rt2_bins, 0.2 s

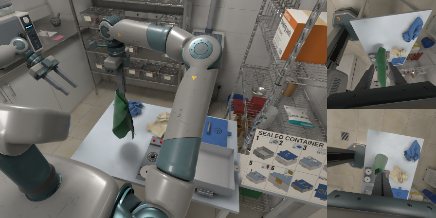R 531 54 428, -1 0 -100, 100 2 -1, 2. L 532 338 371, 1 -70 -71, 100 2 -1, 53. Base. Camera -52 -285 912, 71 19 -68, 27 -96 2

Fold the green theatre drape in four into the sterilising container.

0 111 133 122 128 128 128 249 123 133 121 133 133 134 154 128 128 128
